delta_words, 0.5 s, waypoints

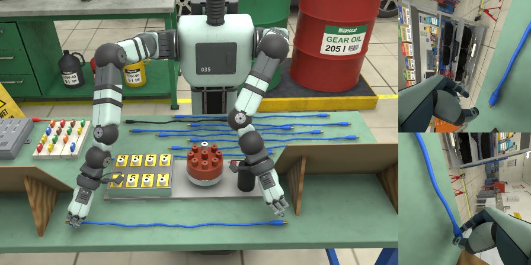R -374 826 630, -50 87 0, 1 0 -100, 4, tips 12 27 104, 13 49 106, 6 38 53, -8 36 47. L 206 784 633, 50 86 -5, -1 6 100, 14, tips 13 -20 104, 13 -58 105, 6 -36 62, -9 -34 55. Base. Camera 856, -1 63 78, 100 2 0

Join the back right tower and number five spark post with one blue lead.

R right 0 close 4t502512496i502488496m500500500r500499501 L left 1 down 60 tipaway 0 open 1t500500500i500500500m500500500r500500500 B500500500
